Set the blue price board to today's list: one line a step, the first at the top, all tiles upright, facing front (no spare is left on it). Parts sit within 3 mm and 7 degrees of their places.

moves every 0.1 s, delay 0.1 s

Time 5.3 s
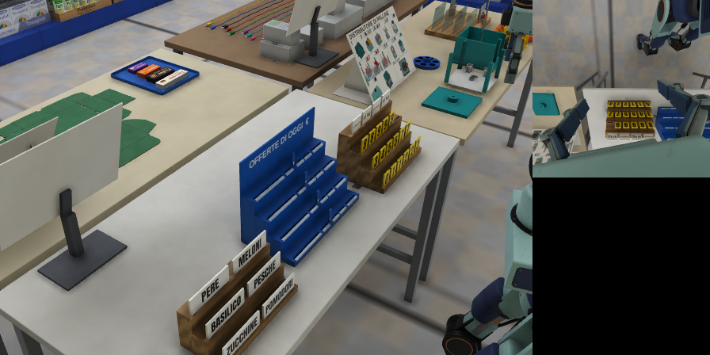C535 R665669609500600500467500406138e654585523

hold
B503501498
B512505493
B524509485
B537513478
B546516472
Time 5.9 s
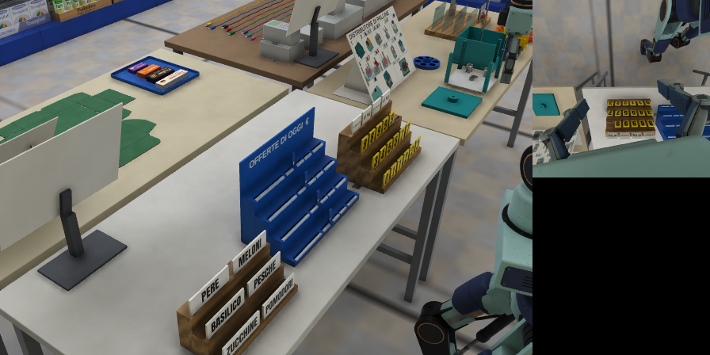C535 R661669608500600500464500407138e649585523

B554519467
B558521464
B559521464
B558520465
B555519466
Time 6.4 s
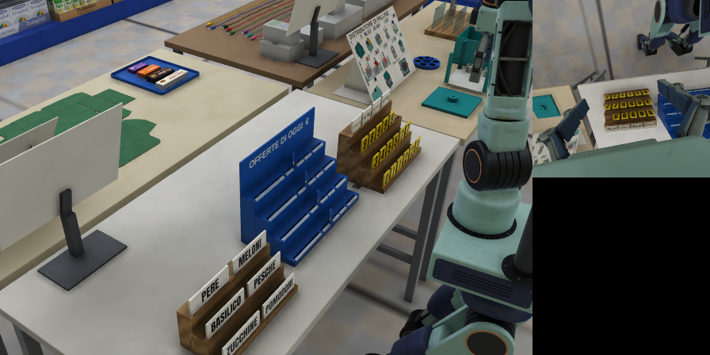C535 R643669609500600500452500412138e622585525

B550517469
B541515474
B531511480
B520507488
B508503495
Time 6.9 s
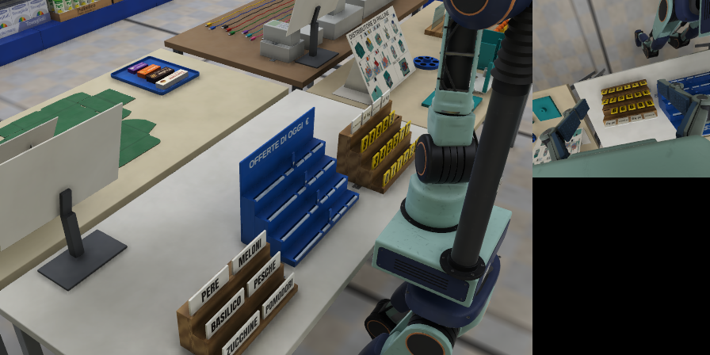C535 R630669611501600499444500417138e599585531

hold
hold
hold
hold
hold
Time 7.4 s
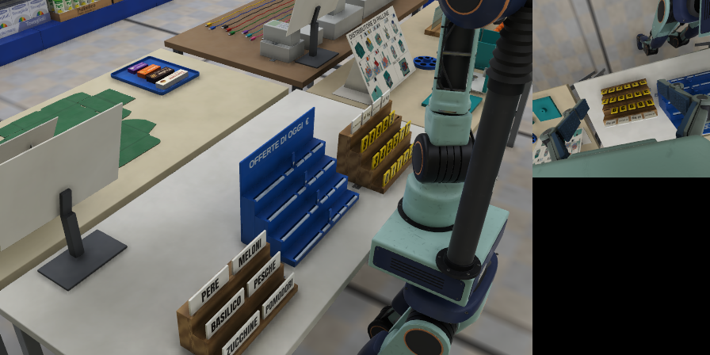C535 R630669611500600499443500418138e597585531

hold
R491501499500503501460
R481501499500506502460
R468502498499509504460
R457503497498512506460
R448503497498515506460
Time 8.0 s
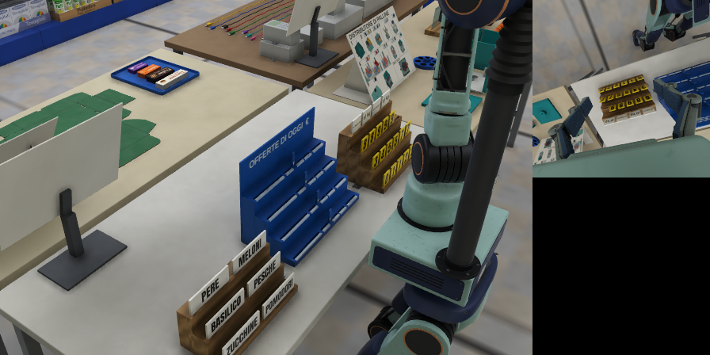C535 R622670611497600499437498423120e596584529

R443503496497517507460
R441503496497517508460
R442504497496517508460
R442503497496517507460
R441504496495517507466
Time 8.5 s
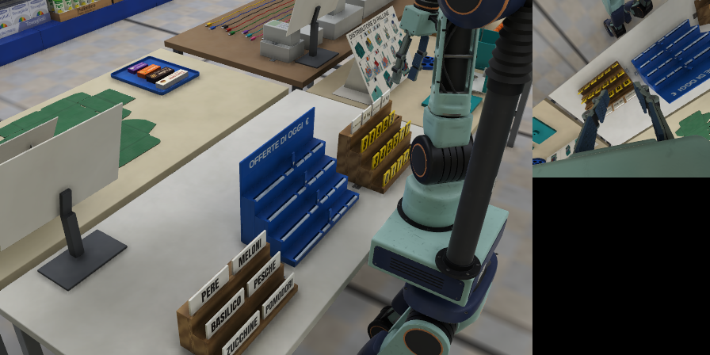C535 R589672609483599497415484449041e592583525

R442503496495517507500
R442503497494517508500
R441504496494517508500
R441504496494517507500
R441503496493517507500
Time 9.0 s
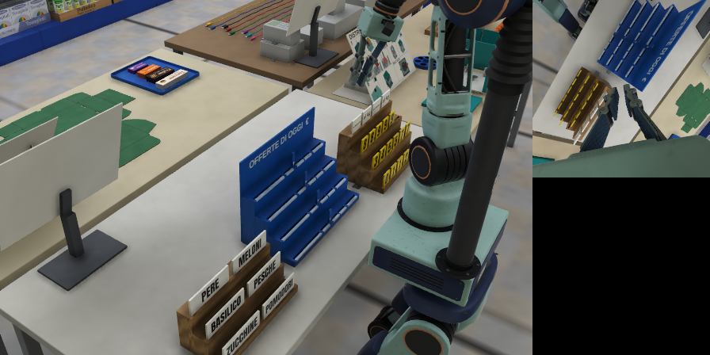C535 R560674607471596494407471477014e589584526

R442503497493517507500
R441504497492517507500
R441503497492516507500
R441503497492516507500
R442503497492516507500
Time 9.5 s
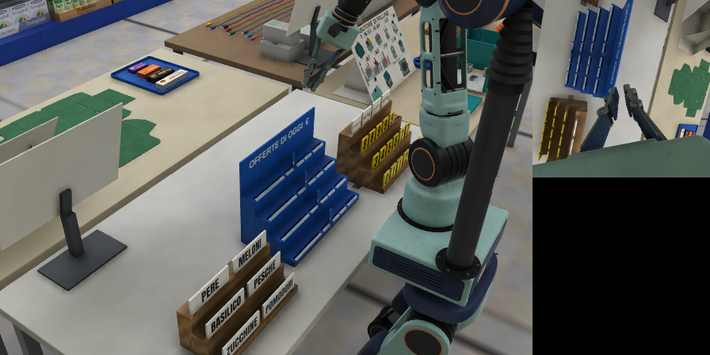C535 R528676605459591492409460512014e583585530

R442503497491516507500
R442503497490515507500
R442503497490515506500
R442503497490514506500
R442503497490514507500
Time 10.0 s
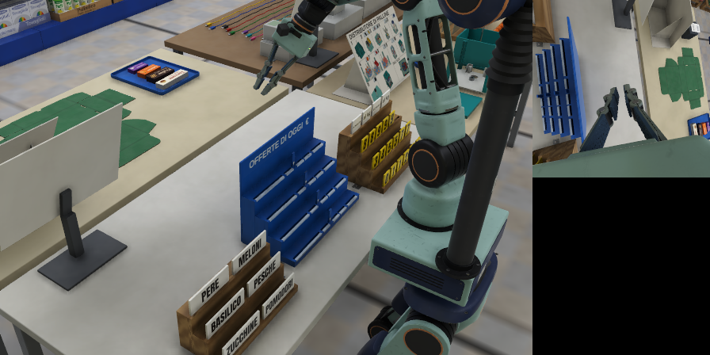C535 R493678602446584490424456548014e572590538

R441503498489515507500
R442503497489514506500
R441503497488514506500
R441503497488514506500
R442503498488513506500
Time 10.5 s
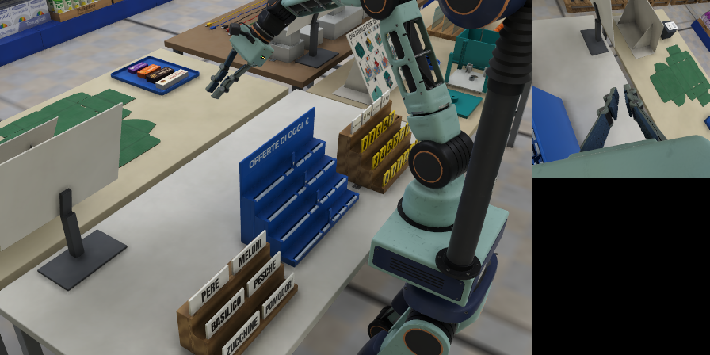C535 R464679600436576488442462572014e561596544

R441503497487513507500
R442503498487513506500
R441502498487513506500
R442502498487512506500
R441503497486511506500
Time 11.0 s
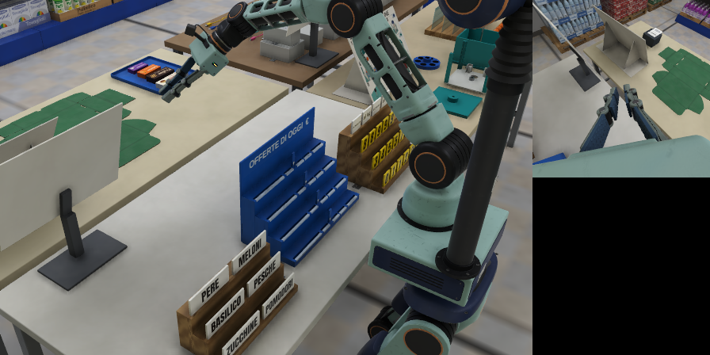C535 R432681598426566487464479591014e545609550

R443504498486511506500
R447503498487510506500
R452502498488509506500
R464502500491507504500
R476501501494505503500
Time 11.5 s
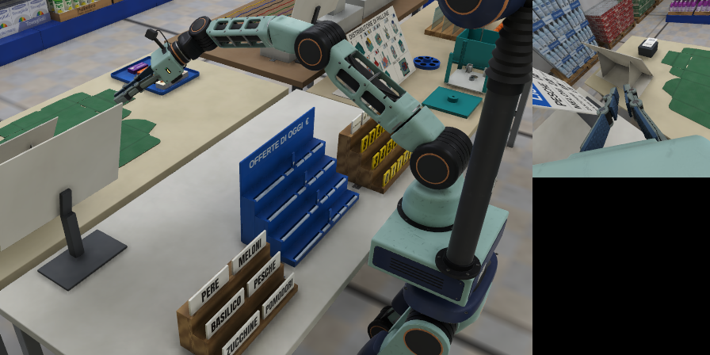C535 R401683596418555485484504599014e527634554

R488499501
hold
hold
hold
hold
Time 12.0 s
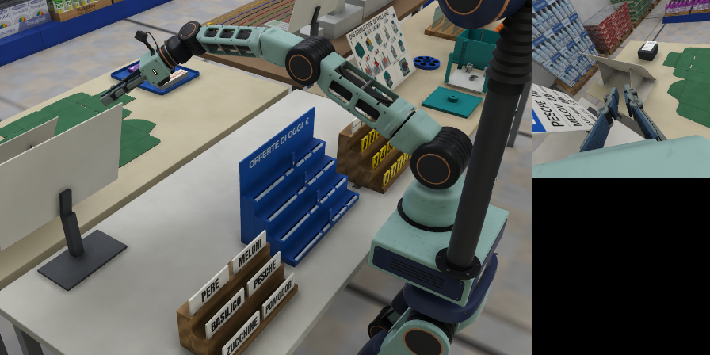C535 R396683596416553486488507599014e526637554

hold
R505496497504498500505
R511492493509494499500
R519486487516490498500
R525483483521487497500
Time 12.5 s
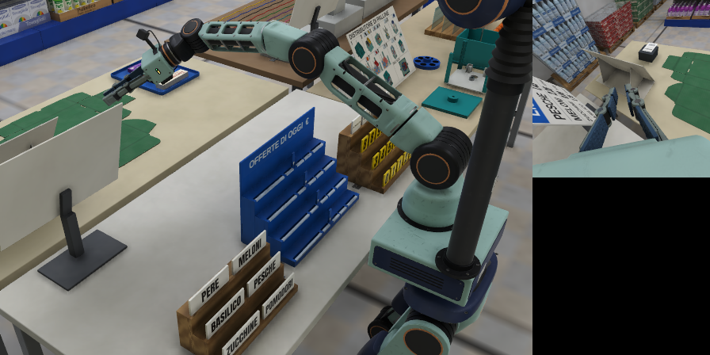C535 R400681594418555486482498598019e527632553

R531481478524483496500
R534481476526481496500
R535483473526479495500
R535485471526478495500
R535487470525477494500
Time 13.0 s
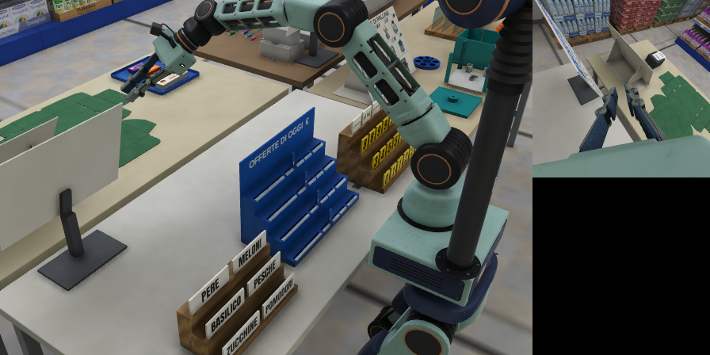C535 R417671581426566488450457575019e539610542

R534488470524477494500
R534491469524476494500
R535492467523475494500
R534494467521475494500
R533497467521474494500
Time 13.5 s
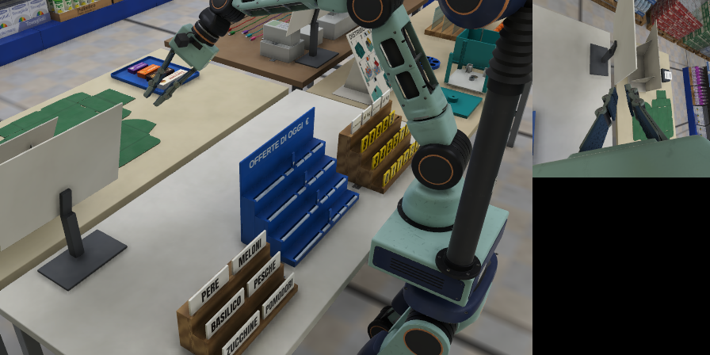C535 R438665562438578490422440516019e556592527

R533500466520474494500
R533502465520473494500
R533504465519472494500
R532506465518471493500
R531508466517471493500
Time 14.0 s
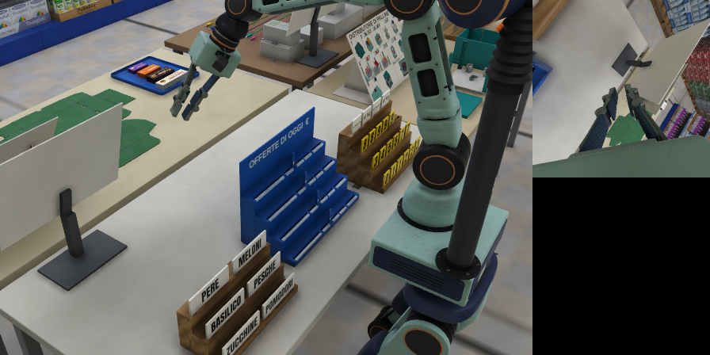C535 R454666545449586492423450460019e567586519

R531511464516471493500
R530513465515471493500
R529516466514470493500
R527519467513470493500
R527522467512469493500
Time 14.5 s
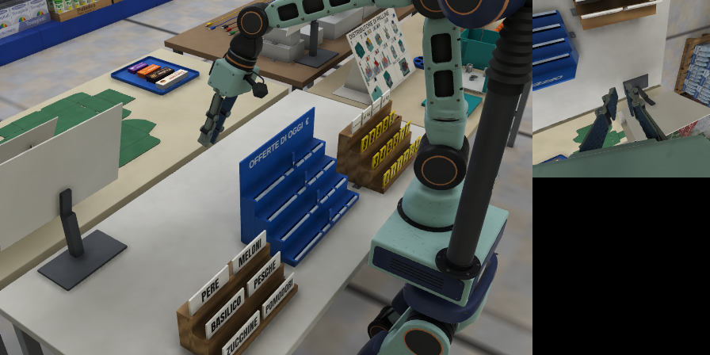C535 R472674524466594494461480410019e579583511

R526524469511469493500
R525526470510469493500
R524529471509469493500
R523532472509469493500
R521535474508468492500
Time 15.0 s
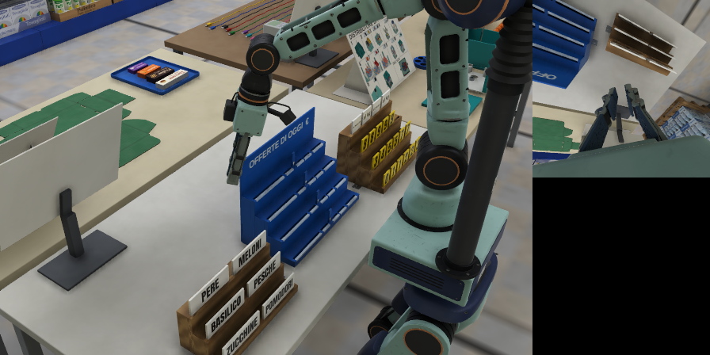C535 R484687509479598496512499401019e580583509

R519536476506468492500
R518538479505468492500
R517540480504468492500
R515542482503468492500
R513542485502471493500
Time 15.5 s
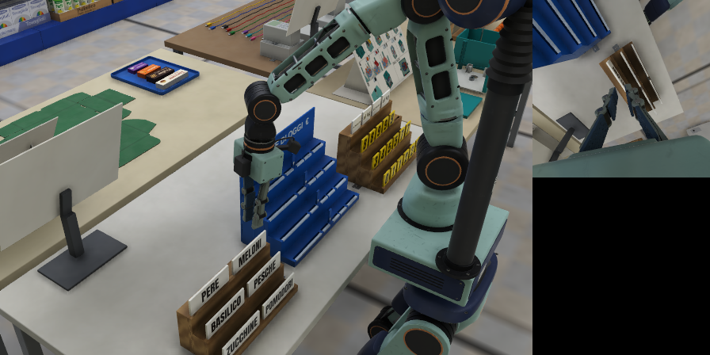C535 R494708497495600499567503426019e569585509

R511539487501483496500
R509536490
R506527494
R504518497
R502509498500500500500
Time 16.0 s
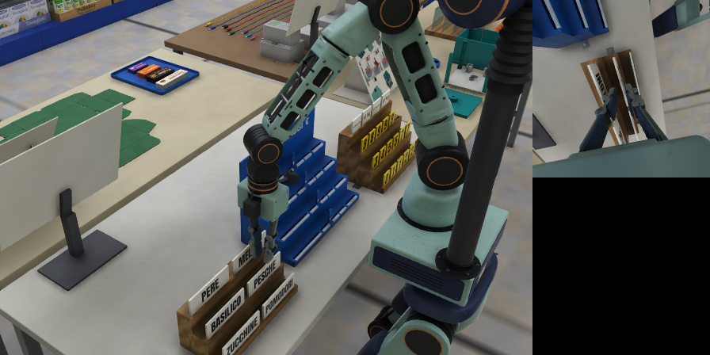C535 R499727492500600500581500442019e554591510

hold
hold
hold
hold
R501507502
R501516504
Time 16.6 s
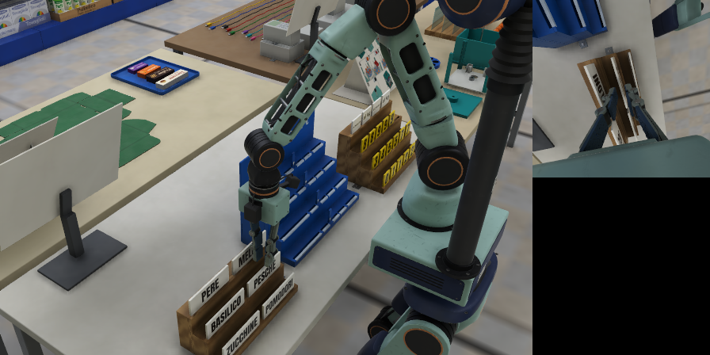C535 R500729492500600500582500442019e553591510

R501522503
R500522501
R500516501
R500509500
hold
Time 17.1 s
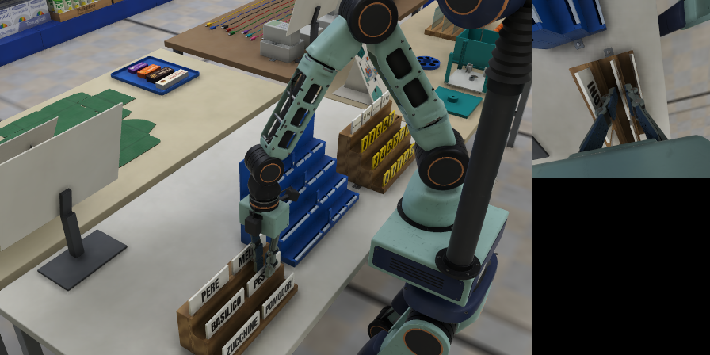C535 R500738492501600500581499442019e546595509

R500500500500499501500
hold
R500500500500500500500
hold
hold
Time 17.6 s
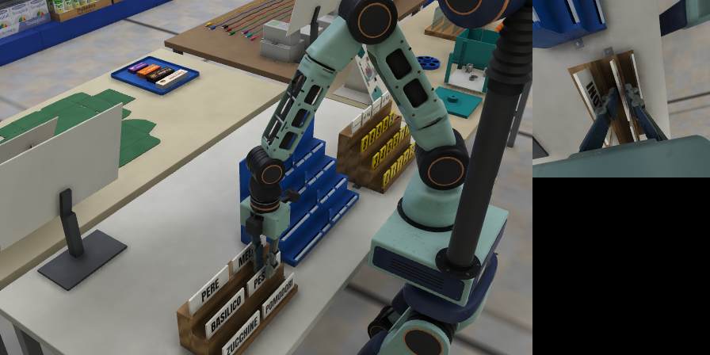C535 R500738492500600500582500443019e546595509

hold
R500500500500500500481
hold
hold
hold
hold
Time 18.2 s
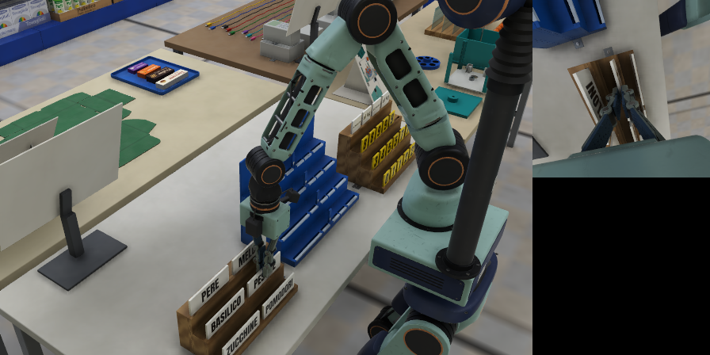C535 R500738492500600500582500442004e546595509

hold
R500493500
R500481500
R503471504
R508465512
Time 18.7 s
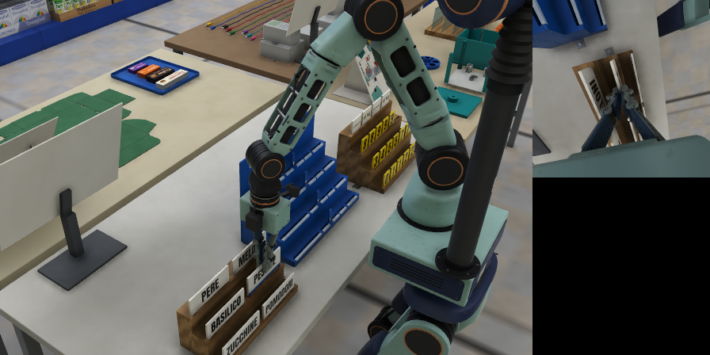C535 R500733493500600500582500443003e549594510

R511465521
R512465529
R510466536
R509467543
R506472547
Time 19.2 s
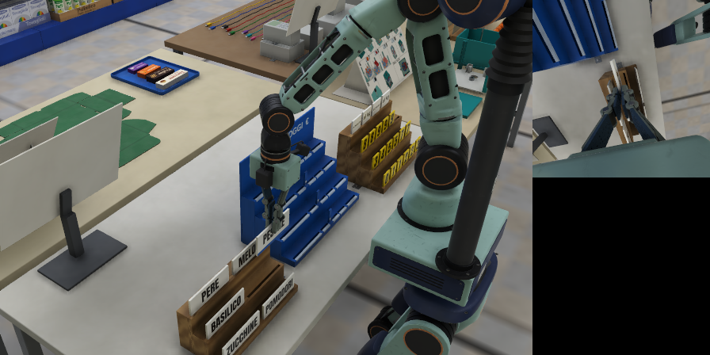C535 R505714507499600500582500443003e569585512

R502477549
R499481553
R498485554
R497489553
R496494549
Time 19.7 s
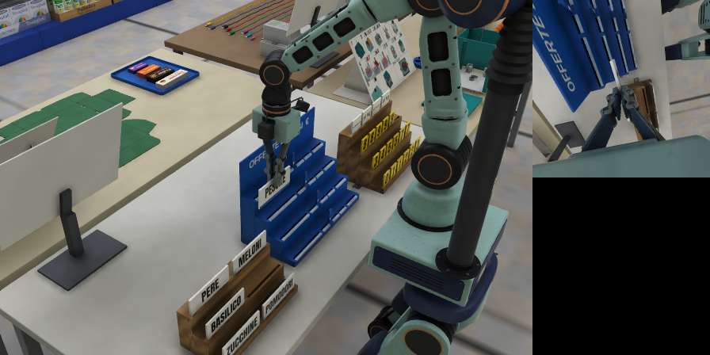C535 R506703535500600499582499442003e576584515

R495499544
R495504537
R497511524
R499517510
R500517502
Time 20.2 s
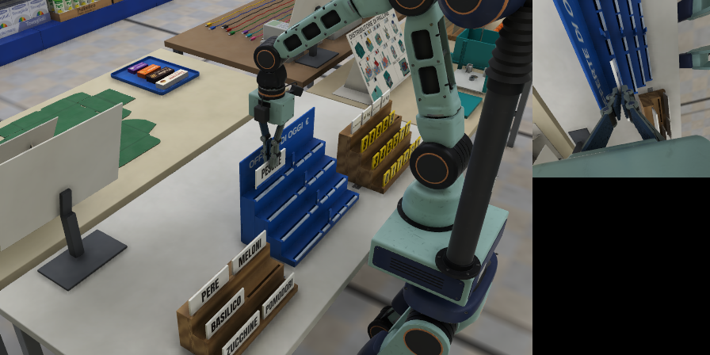C535 R504705554500600499582499442003e571586523

R500511500
R500505500
hold
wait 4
R499501500
R498503500
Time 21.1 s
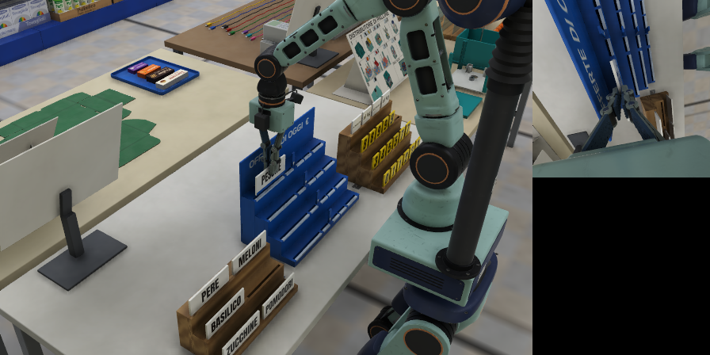C535 R504710554500600500582500442003e568587525

R497504500
R497505501
R497504501500499501500
R498503501
R499502500500500500500
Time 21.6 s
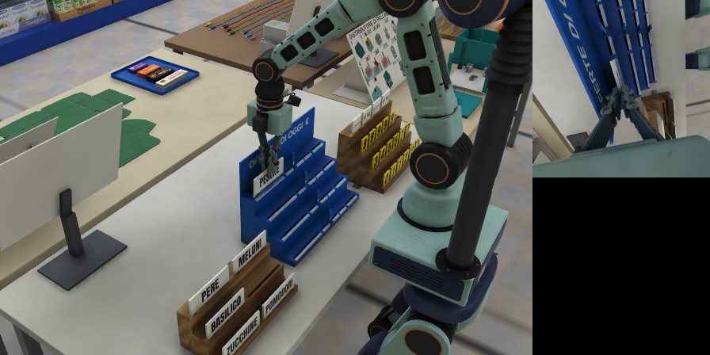C535 R502712554500600500582500443003e566588526

R500503500
R500505500
R500506500
R500506500
R500505500
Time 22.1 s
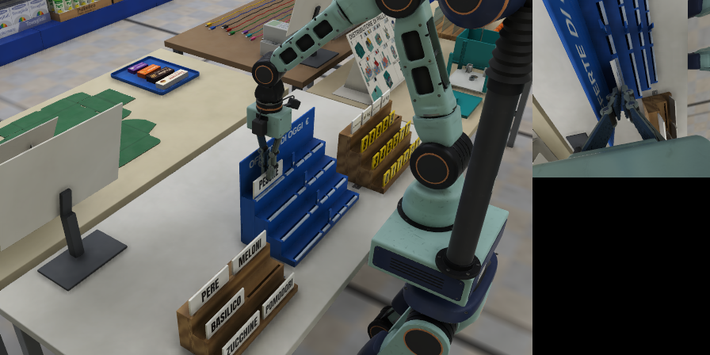C535 R502714554500600500582500443003e565589527

R500504500
R500502500500500500510
R500501500500500500508
hold
hold
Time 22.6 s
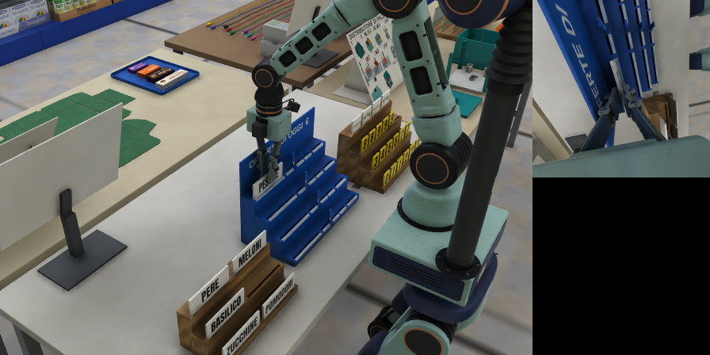C535 R502716554500600500582500443014e564589527

hold
hold
hold
R500487500
R502476500
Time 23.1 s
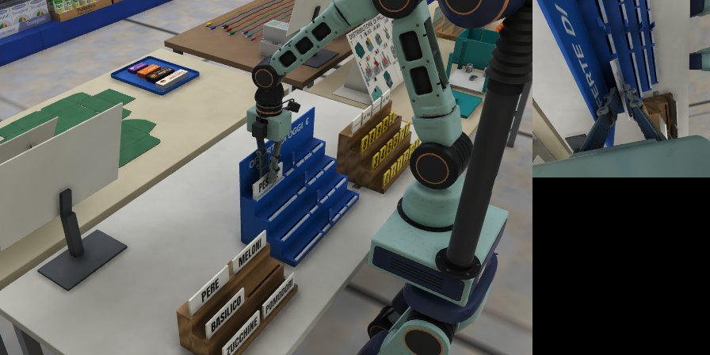C535 R502716554500600500582500443014e564589527

R509476504
R517484510
R526491516
R533496519
R538500521
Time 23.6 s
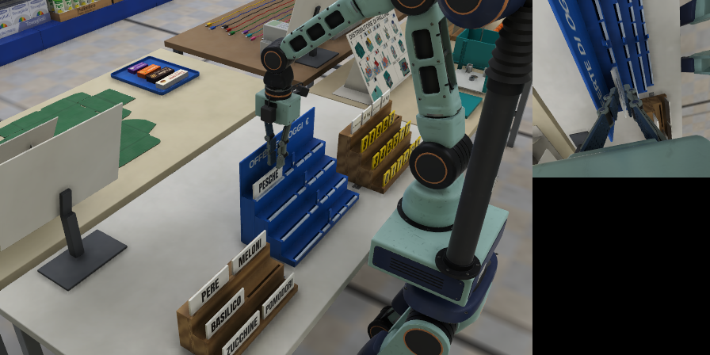C535 R509706558500600500582500443014e573586523

R541503523500500500505
R544506525
R545508525
R547511527
R547512528
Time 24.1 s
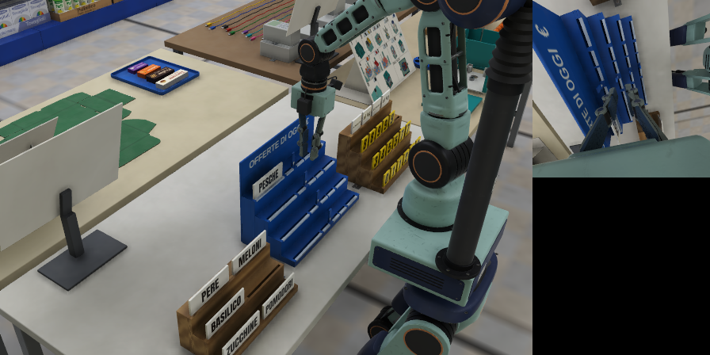C535 R534709572499600499582500443019e582584522

R547513527
R546513526
R547514528
R546515528501500499500
R545516528
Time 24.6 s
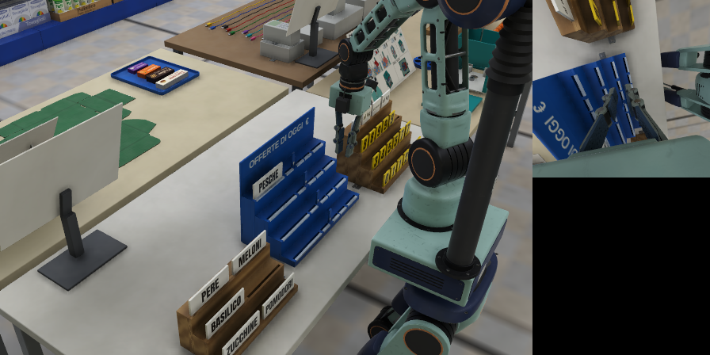C535 R560716587499600499582500443019e584585530

R545517527
R544518527
R542518527501500499500
R540518527
R538519526e505514530
